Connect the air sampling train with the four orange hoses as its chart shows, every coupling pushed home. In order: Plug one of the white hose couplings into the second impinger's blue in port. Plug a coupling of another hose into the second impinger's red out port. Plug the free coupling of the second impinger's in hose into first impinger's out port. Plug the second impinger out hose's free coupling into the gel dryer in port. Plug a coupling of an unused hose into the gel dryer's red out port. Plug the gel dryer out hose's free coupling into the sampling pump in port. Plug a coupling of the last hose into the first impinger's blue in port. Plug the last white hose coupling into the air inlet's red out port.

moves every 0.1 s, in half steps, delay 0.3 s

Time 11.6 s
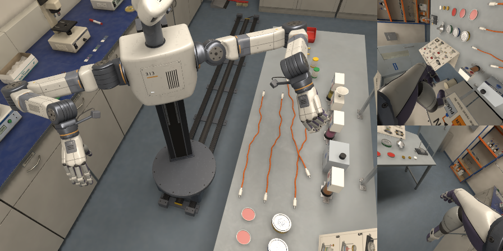C553 R398706364500600500522500402096t515488623i521606624m504606625r487607622l472604602e323676430 L603695390578560485538473588013t517472607i517433608m506457574r490460566l479461560e598675494

L470528460513558436500
L460530453506558441500e503516495
L451532445497558451500e502510496
Re500500500 L452536444485554471500
L459538449478546495500
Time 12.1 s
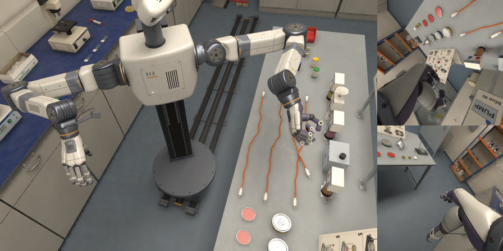C553 R398706364500600500522500402096t515488623i521606624m504606625r487607622l472604602e323676430 L597700380584520450551440562013t517472607i517433608m506457574r490460566l479461560e598679492

L466542458477538516500
L471538467478534530500
L471542477482532538500
Re500498500 L470542488486534537500e498496507
L463544499491538533500
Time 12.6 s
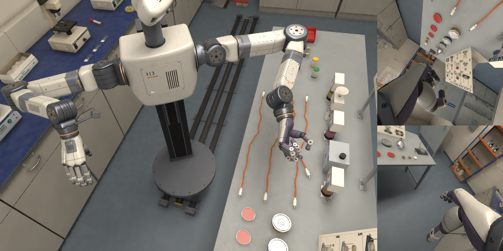C553 R398706364500600500522500402096t515488623i521606624m504606625r487607622l472604602e323676430 L587708368564505423566445551013t517472607i517433608m506457574r490460566l479461560e598680492

L451542509493548529500
L435550521499558521500
L424548533501564504500
L411556546502572486500
L409558555500576472500
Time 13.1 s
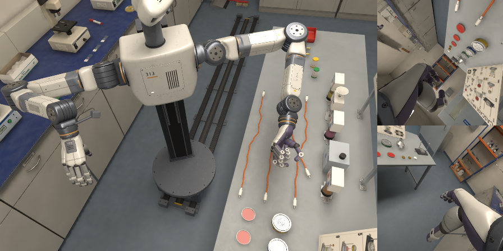C553 R398706364500600500522500402096t515488623i521606624m504606625r487607622l472604602e323676430 L575719367529511405593471524013t517472607i517433608m506457574r490460566l479461560e598679494

L416562562501576463500e503518488
Re498496501 L429566565502574458500e502510483
L443568566501572453500e504510479
Re500506500 L451576570500576449500e503510475
L468580572503574446500e504510473
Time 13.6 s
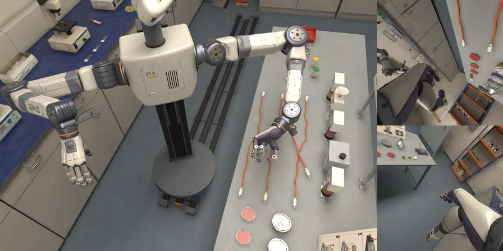C553 R398705364500600500522500402096t515488623i521606624m504606625r487607622l472604602e323675430 L553733380473513405582452470013t517472607i517433608m506457574r490460566l479461560e598682492

L489574566504566448500e503506475
L504572563506564447500e503506475
L518566557507560445500e503504475
L532560549507558445500e502504470
L543550537507554445500e502502470
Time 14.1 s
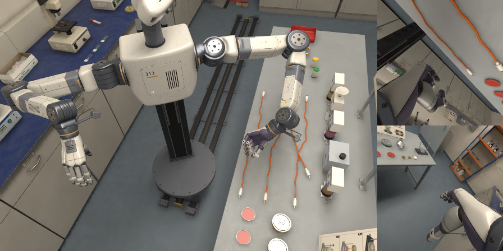C553 R398706364500600500522500402096t515488623i521606624m504606625r487607622l472604602e323676430 L545750395437533430533430437013t517472607i517433608m506457574r490460566l479461560e599683487

L553540527506550447500e502498470
L559530519506546447500e502494470
L564520513506542449500e500492472
L566510506506540449500e500492472
L567502500504536451500e500490474
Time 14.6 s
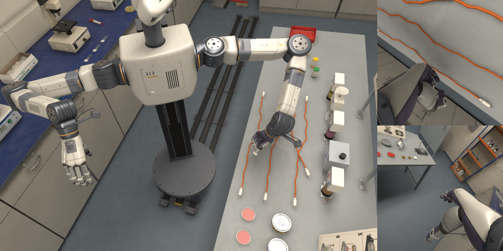C553 R398706364500600500522500402096t515488623i521606624m504606625r487607622l472604602e323676430 L557765408436569466465435433013t517472607i517433608m506457574r490460566l479461560e599683480

L566494493504532451500e500490474
L564488490504530453500e500488474
L560482485502526458500e499490480
L557478485502522460500e499488480
L551476487501518463500e499488483
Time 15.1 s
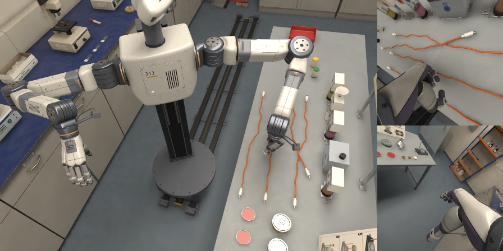C553 R398706364500600500522500402096t515488623i521606624m504606625r487607622l472604602e323676430 L573767409459590484427458446013t517472607i517433608m506457574r490460566l479461560e599682475

L546476487501516466500e499490483
L540476486501514469500e500492487
L536476487500510474500e500492490
L530478489501508479500e497492493
L524480491499506483500e497490493
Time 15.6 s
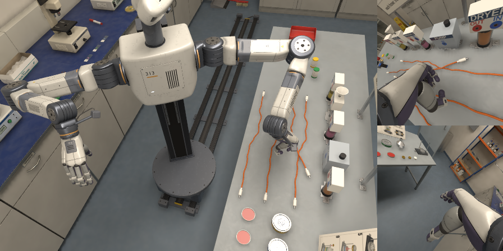C553 R398706364500600500522500402096t515488623i521606624m504606625r487607622l472604602e323676430 L587762406487599490410484459013t517472607i517433608m506457574r490460566l479461560e599679471

L517484492499506486500
L511490494500504490500
L506496498
hold
hold
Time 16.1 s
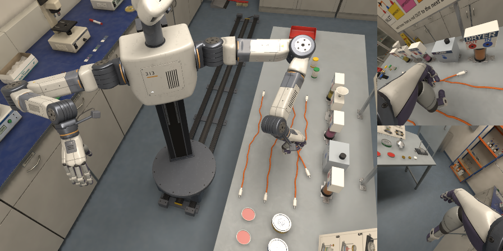C553 R398706364500600500522500402096t515488623i521606624m504606625r487607622l472604602e323676430 L593757403503599490406499466013t517472607i517433608m506457574r490460566l479461560e599677469

hold
L506506498
L515516496
L528532490
L541548487
L553560483
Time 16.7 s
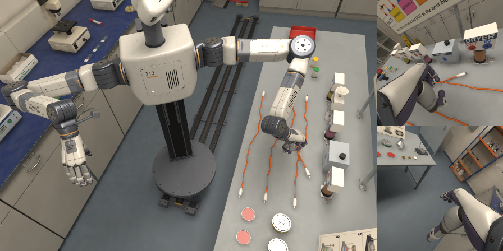C553 R398706364500600500522500402096t515488623i521606624m504606625r487607622l472604602e323676430 L595757403504599490406500466013t517472607i517433608m506457574r490460566l479461560e599677468

L559562481
L552552482
L541540487
L522522492
L510510497
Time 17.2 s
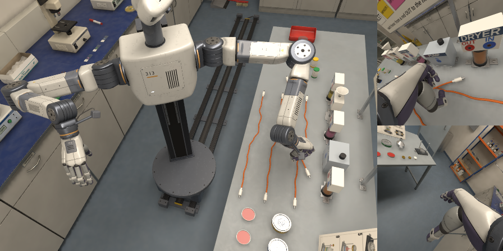C553 R398706364500600500522500402096t515488623i521606624m504606625r487607622l472604602e323676430 L604768400503600491406500466013t517472607i517433608m506457574r490460566l479461560e598679465

L502502499
hold
L500500500
hold
hold
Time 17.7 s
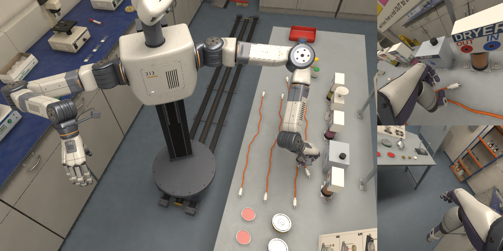C553 R398706364500600500522500402096t515488623i521606624m504606625r487607622l472604602e323676430 L610774398503599490406500466013t517472607i517433608m506457574r490460566l479461560e598681462

L502504493500498500500
L504508486500494500500
L507516477500484500500
L507522474500474500500
L506530475499466498500
L505534481499466498500
L502534490500476500500
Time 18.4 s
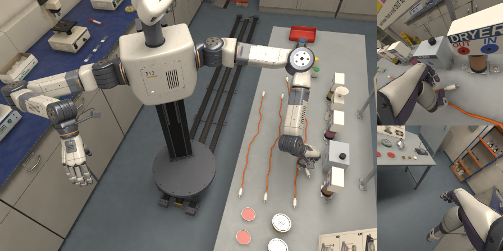C553 R398706364500600500522500402096t515488623i521606624m504606625r487607622l472604602e323676430 L611777394504599491410500457013t517472607i517433608m506457574r490460566l479461560e596683456

L502532496
L500520500
L500510500
hold
hold
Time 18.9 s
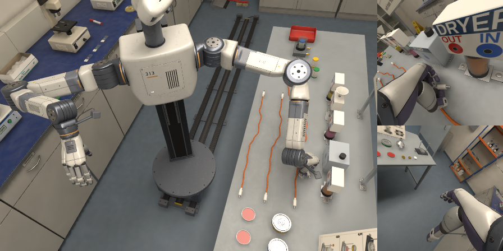C553 R398706364500600500522500402096t515488623i521606624m504606625r487607622l472604602e323676430 L612784392506599491418500442013t517472607i517433608m506457574r490460566l479461560e593687448

hold
L500502500
L501504502
L501506502
L501506502
L501506502
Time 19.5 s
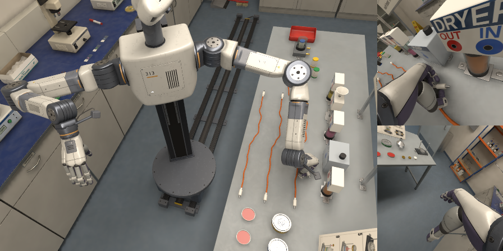C553 R398706364500600500522500402096t515488623i521606624m504606625r487607622l472604602e323676430 L612784392506599491418500443013t517472607i517433608m506457574r490460566l479461560e593688447

L501506502
L503506503
L503506500
L500500500
hold
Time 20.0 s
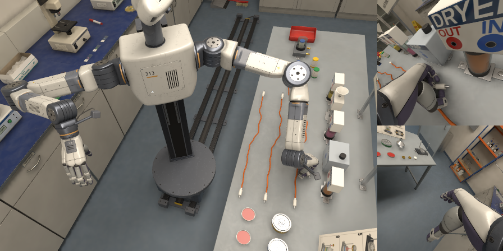C553 R398706364500600500522500402096t515488623i521606624m504606625r487607622l472604602e323676430 L613786392506599491418500443013t517473606i517433608m506457574r490460566l479461560e592688447

hold
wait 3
Lt500499500i500501500
Lt500495500i500505500
L500502500
Li500505500
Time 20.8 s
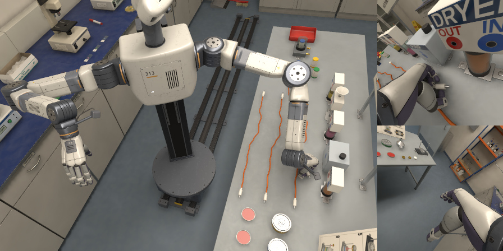C553 R398706364500600500522500402096t515488623i521606624m504606625r487607622l472604602e323676430 L613786392506599491418500443013t517473607i517433608m506457574r490460566l479461560e592688447

L501502502i500505500
Lt500499500i500505500
Lt500501499i500502499
Lt501494496i501506496m500500498r500500498l500500498
Lt501488493i502511493m500500497r500500497l501500497
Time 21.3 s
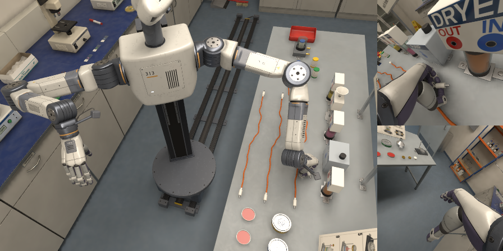C553 R398706364500600500522500402096t515488623i521606624m504606625r487607622l472604602e323676430 L613786392506599491418500443006t517468607i518438608m506457574r490460566l479461560e592688447

Lt502487493i503512493m500500497
Lt501488495i502513494m500500497r500500497l501499497
Lt501487495i502513494m500500497r500500497
Lt501487495m500500497l500500498
Li503514493m500500497r500500497l500500498
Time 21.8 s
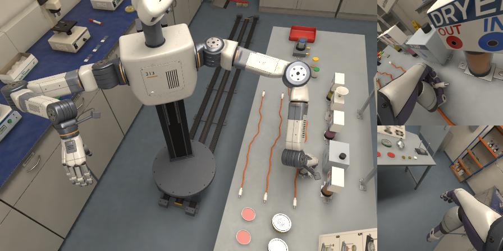C553 R398706364500600500522500402096t515488623i521606624m504606625r487607622l472604602e323676430 L613786392506599491418500443002t518466604i519442606m506457572r490460564l479461557e592688447

Lm500500497l500500498
hold
L496494501t502486493m500500497r500499498l500499498
L490480503
L484458513500494503500
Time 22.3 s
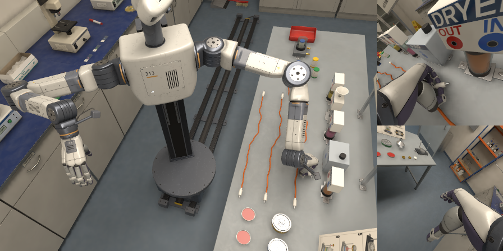C553 R398706364500600500522500402096t515488623i521606624m504606625r487607622l472604602e323676430 L613786392506599491418500443001t518465606i518442607m506457567r491460559l479460554e592688447

L481436528496484508500t501486493m500499498r499499498l500499499
L485426542493474513500
L493428555491470518500
L502438563491466518500m500499500r500498499
L508448568491466518500
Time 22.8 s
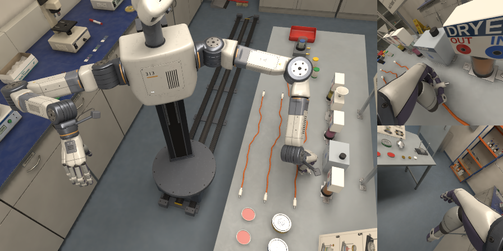C553 R398706364500600500522500402096t515488623i521606624m504606625r487607622l472604602e323676430 L609777396504599490422496437001t518465606i518442608m506456563r490459557l478459551e596683455

L511460571488466517500
L508470573487466516500
L503478577486464514500
L500484580486466514500
L495486581486466514500
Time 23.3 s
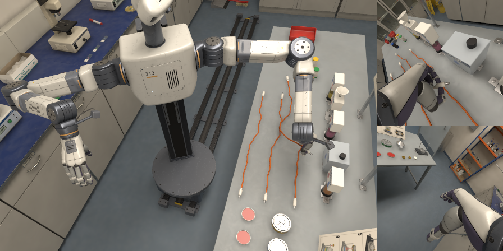C553 R398706364500600500522500402096t515488623i521606624m504606625r487607622l472604602e323676430 L610764411494598480444480420002t518465606i518442608m506455563r490457556l478458551e599680478

L492488586484466513500
L489486591485466510500e469508617
L485482599485470510500e459510625
L489486591488478507500e455514610
L501496571
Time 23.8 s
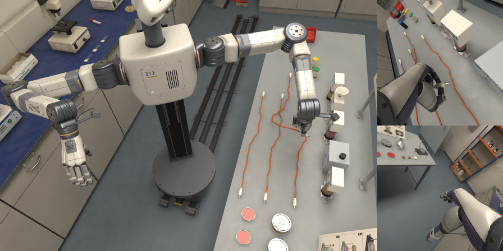C553 R398706364500600500522500402096t515488623i521606624m504606625r487607622l472604602e323676430 L609760430491594466472465411002t518465606i518442608m506455563r490457556l478458551e596680504

L510504541
L511506517
L507504502
hold
hold
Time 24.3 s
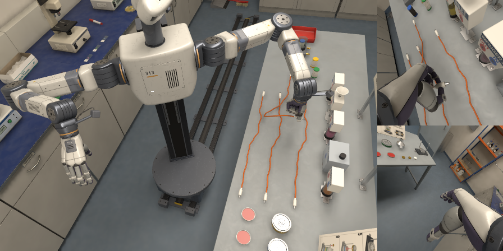C553 R398706364500600500522500402096t515488623i521606624m504606625r487607622l472604602e323676430 L608758447493591458485457411002t518465606i518442608m506455563r490457556l478458551e589682520

hold
hold
Li503514491
L516502495502492499500
L545508482502478493500
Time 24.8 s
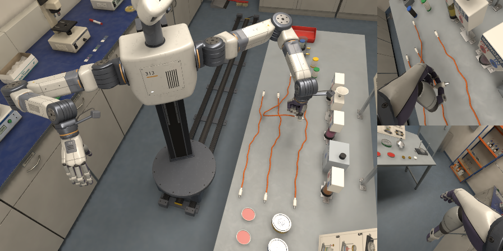C553 R398706364500600500522500402096t515488623i521606624m504606625r487607622l472604602e323676430 L609758447493591458484458411002t518465606i518442608m506455563r490457556l478458551e589682520

L573512472502474493500
L587514468
L583512472
L562508481499498498500
L537504488
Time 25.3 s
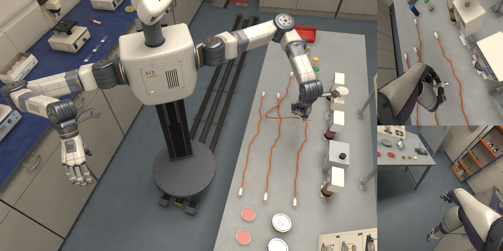C553 R398706364500600500522500402096t515488623i521606624m504606625r487607622l472604602e323676430 L619760444500591459494459409002t518465606i519442608m506455563r490457556l478458551e593681512

hold
hold
hold
hold
L513498494503500516500
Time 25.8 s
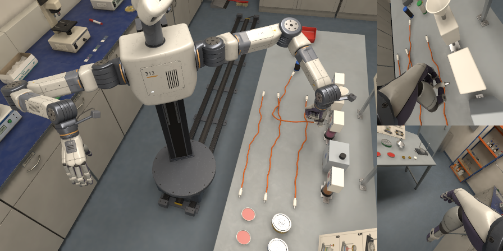C553 R398706364500600500522500402096t515488623i521606624m504606625r487607622l472604602e323676430 L630761440501591459495459409002t518465606i519442608m506455563r490457556l478458551e595680506

L527496489504498530500
L533496487503498526500
L528500487
L522500492
L516498495
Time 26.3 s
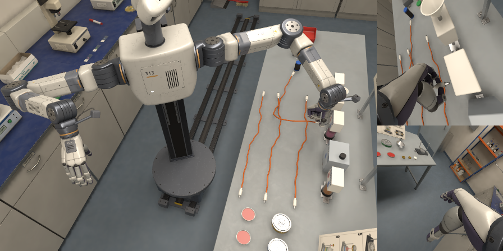C553 R398706364500600500522500402096t515488623i521606624m504606625r487607622l472604602e323676430 L632761439493591460499460408002t518465606i519442608m506455563r490457556l478458551e596680502

hold
hold
hold
hold
hold
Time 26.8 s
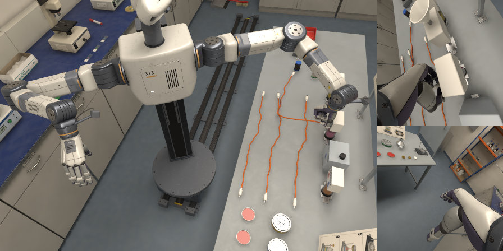C553 R398706364500600500522500402096t515488623i521606624m504606625r487607622l472604602e323676430 L636760437489591460502460408001t515465605i519443607m506455563r490457556l478458551e598680496

hold
L510502497500498500500t504484491i503516489
L515502496501496502500t506476485i505523482
L519502495500496503500t507475483i506524480
L522502492500496503500t508474483i506526480
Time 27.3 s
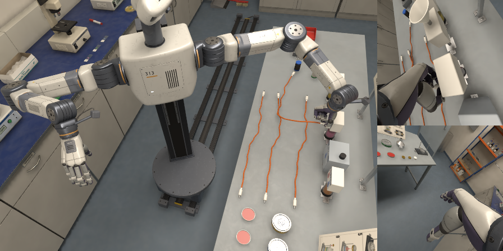C553 R398706364500600500522500402096t515488623i521606624m504606625r487607622l472604602e323676430 L636760437489591460502460408001t515465605i519443607m506455563r490457556l478458551e598680496

L524502491500496503500
L527500492500496500500t508475483i506526481
L524502491
hold
hold
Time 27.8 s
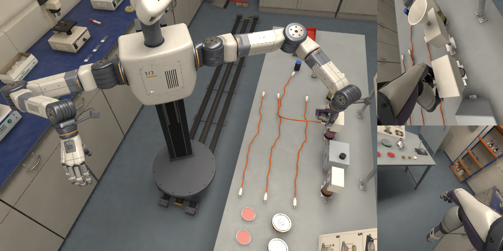C553 R398706364500600500522500402096t515488623i521606624m504606625r487607622l472604602e323676430 L638760437488591461506461408000t512462605i518442607m506455563r490457556l478458551e598680493

hold
hold
L507502497499504498500t506487493i503516491
L500504500499506498500t500501500i500501500
L494504502499506498500t500502500i500498500
L490502503499508496500t500504500i499496500
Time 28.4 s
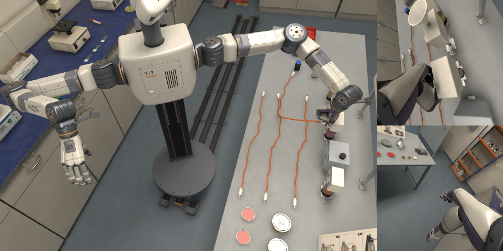C553 R398706364500600500522500402096t515488623i521606624m504606625r487607622l472604602e323676430 L638760437489591461507461408000t510461604i518441608m506455563r490457556l478458551e598680493

L487502506497510484500t502505500i499496499m500501503r500501502l500501501
L485500507496514473500t506506501i499496499m500501507r500504503l501503503
L488502507494516464500i500498499m500502507r500501505l500502505e484506554
L489502506495514465500t505501502i500501500m500501507r500501503e485508548
L487504506498496481500t503499501m500500505r500499505l500500503
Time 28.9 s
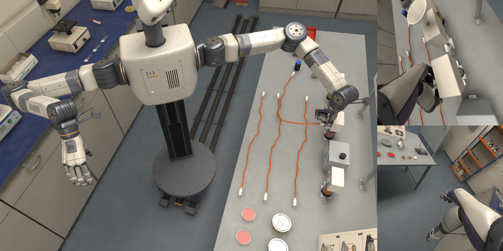C553 R398706364500600500522500402096t515488623i521606624m504606625r487607622l472604602e323676430 L637761437493591460497459409006t510467605i518437608m506456564r490458557l478459552e597680500

L481502505501478502500t502496500i500505500r500501506l501500504
L483502504503474510500t501495500i500505500
L487500503503480510500t501500500i501505500m500500501
L494502502502488506500t501503500i501505500
Lt500503500i500505500
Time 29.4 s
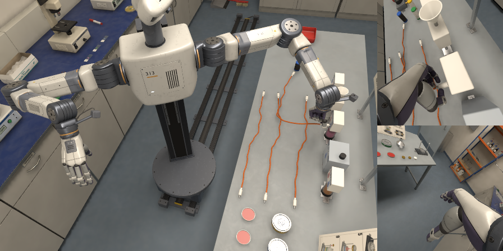C553 R398706364500600500522500402096t515488623i521606624m504606625r487607622l472604602e323676430 L634761439508591459493459409005t517468606i518439608m506457573r490460565l479461558e595681505

Li500505500
Li501505500
L506498495t500493497i501506496m500500499r500500499l500500499
L512496493t501486494i502511492m500500497r500500497l500500497
L517496489t502481490i503515488
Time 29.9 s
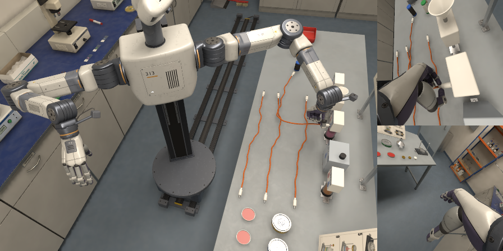C553 R398706364500600500522500402096t515488623i521606624m504606625r487607622l472604602e323676430 L633762439508591460501460408003t517469606i519445608m506457574r490460566l479461559e596681504

L521498491i503515490m500500497r500500497
L524498488t504484491i502515490m500500497r500500497l501499498
L528498487i503516490m500500497r500500497l501499498
L532500485m500500497r500500497l501499498
L533500481t506485491m500500497r500500497l500500498
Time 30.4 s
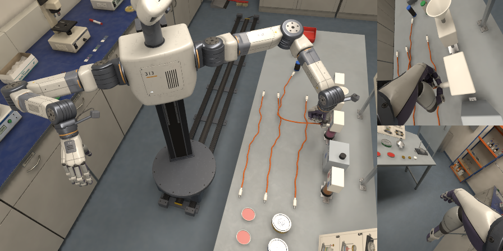C553 R398706364500600500522500402096t515488623i521606624m504606625r487607622l472604602e323676430 L634761438508592461501461408000t514464605i519447607m507457571r490460563l479461556e596680502

L529500482
Li504518489m500500497r500499497l500500498
hold
hold
L517500489m500499499r499499499l500499499
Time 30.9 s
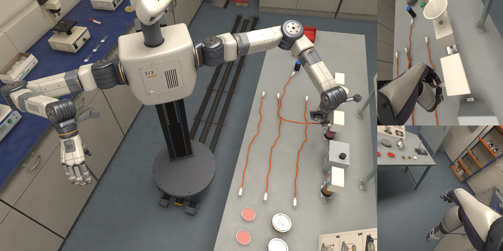C553 R398706364500600500522500402096t515488623i521606624m504606625r487607622l472604602e323676430 L635761438508592461502461408000t513462605i519445608m507457566r490460559l479460553e597680500

L509502492t506491495i503512493m500500501r499500501l500500501
L503502497t505501500i500500498m500500502r500501504
L497502500t504508501i499491500m500500506r500501508l500501505
L494502502t504509502i499489500m500500505l500501504
L494500505t503507501r500500505
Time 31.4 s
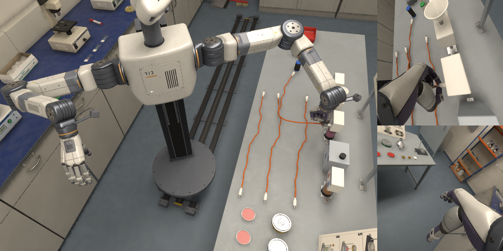C553 R398706364500600500522500402096t515488623i521606624m504606625r487607622l472604602e323676430 L635761438508592461501460408000t514462606i519445608m507456564r490459557l478459552e597680501

L494488512t501505500i499495500m499500505l500500502
L495476519
L495470542504494499500l500500502
L497476567512488498500t498506500i499494500e482506548
L498496587517480499500l501500501e482508545
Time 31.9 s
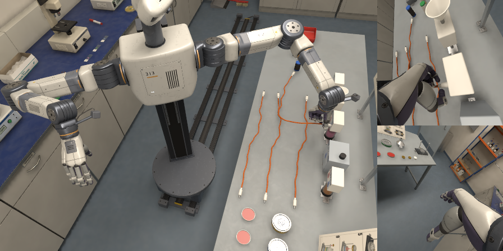C553 R398706364500600500522500402096t515488623i521606624m504606625r487607622l472604602e323676430 L634760439508591460501460408012t518472606i517434608m506457572r490460566l478461557e595680505

L499518595520476499500t499504500l501500501e483508539
L499526601523474500500i500499500
L500522602526472500500
L499516604527472502500
L499514604527472502500
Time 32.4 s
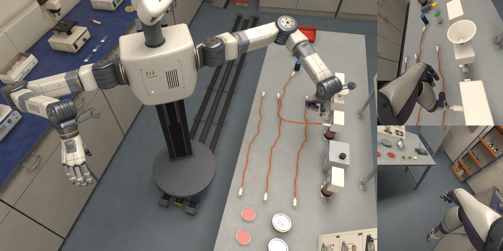C553 R398706364500600500522500402096t515488623i521606624m504606625r487607622l472604602e323676430 L634759458514595472513471405021t516478606i517427608m506456574r490460566l479461559e591682515

L497516605525472503500e488498523
L497520605524474504500e491504518
L498532597519478505500e491502515
L499542588515482503500e498500504
L500548564e500500500
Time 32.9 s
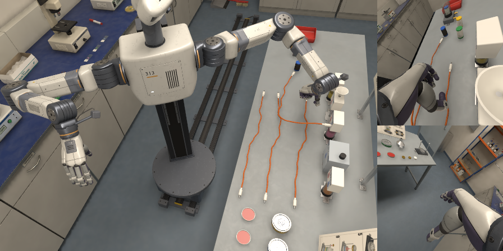C553 R398706364500600500522500402096t515488623i521606624m504606625r487607622l472604602e323676430 L633762482516599495534489406021t517478606i517428608m506456574r490460566l479461559e589680519

L499546537503496500500e505500491
L498532514e507504489
L500518503e505502491
L500506500e500504500
hold
